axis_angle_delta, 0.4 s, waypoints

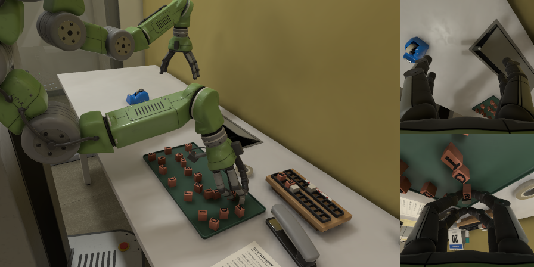R 472 -195 36, 40 -22 -89, 48 88 0, 10, tips 18 -13 146, 18 13 146, -18 7 144, -18 -6 144. L 409 421 162, 0 0 -100, 86 -50 0, 126, tips 18 74 147, 18 -74 147, -18 -74 147, -18 74 147. Base. Camera 233 -716 504, 21 85 -48, 98 -21 6

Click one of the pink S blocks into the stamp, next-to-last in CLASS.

right position: 0.0 -0.1 1.6; gripper: 0.0; thumb: 0.0 0.8 -0.3; index: 0.0 -1.1 -0.4; middle: 0.0 -0.5 -0.2; ring: 0.0 0.5 -0.2
left position: 0.0 0.0 0.0
